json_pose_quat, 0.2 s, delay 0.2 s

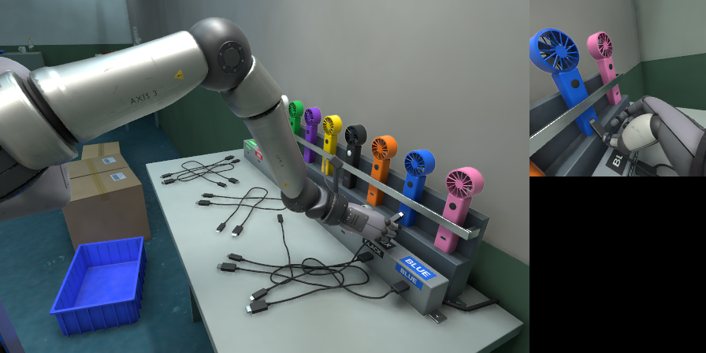R 660 -224 905, 88 6 -48, 7 -100 0, 7, tips 12 25 104, 13 52 105, 5 36 62, -8 34 55. Base. Camera 170 -573 1269, 45 78 -43, 87 -49 1
{"arm": {"position": [0.660, -0.224, 0.905], "rotation": [0.018, -0.858, -0.031, -0.512], "gripper": 0.007, "thumb": [0.012, 0.025, 0.104], "index": [0.013, 0.052, 0.105], "middle": [0.005, 0.036, 0.062], "ring": [-0.008, 0.034, 0.055]}, "base": [0.000, 0.000, 0.000]}

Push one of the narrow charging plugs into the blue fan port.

{"arm": {"position": [0.657, -0.223, 0.901], "rotation": [0.012, -0.857, -0.026, -0.515], "gripper": 0.006, "thumb": [0.014, 0.025, 0.105], "index": [0.013, 0.051, 0.105], "middle": [0.005, 0.036, 0.061]}}
